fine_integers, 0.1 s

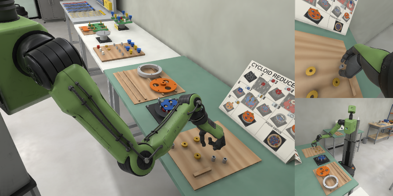R 491 -451 914, -3 -1 -100, 45 -89 0, 27, tips 15 27 124, 24 68 126, 6 69 125, -10 40 65. Base. Camera -163 -653 1570, 64 52 -56, 64 -77 2
49051,-45062,91434,30497,7263,-484,2696,1522,2658,12377,2365,6812,12555,619,6897,12470,-976,4044,6521,0,0,0

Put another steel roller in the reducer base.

47714,-48082,90215,30576,5741,-417,2600,1522,2658,12477,2338,6775,12566,619,6697,12570,-975,4044,6621,-2,-1,4
